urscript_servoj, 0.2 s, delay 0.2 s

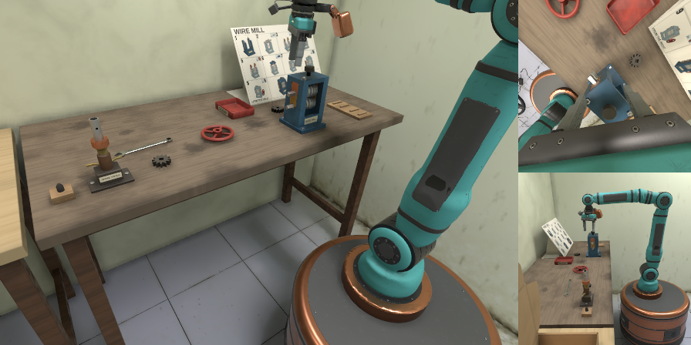R joints -26 -10 103 2 85 119, 500 227 1026, 1 5 -100, 100 -4 1, 68. Base. Camera -460 533 1257, 81 -18 -55, -18 -98 4
servoj([-0.4584, -0.1827, 1.8035, 0.0402, 1.4910, 2.0694])
rq_move(98)
set_base([0.000, 0.000, 0.0000])

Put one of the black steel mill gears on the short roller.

servoj([-0.6861, -0.1734, 1.8268, 0.1193, 1.4025, 2.2010])
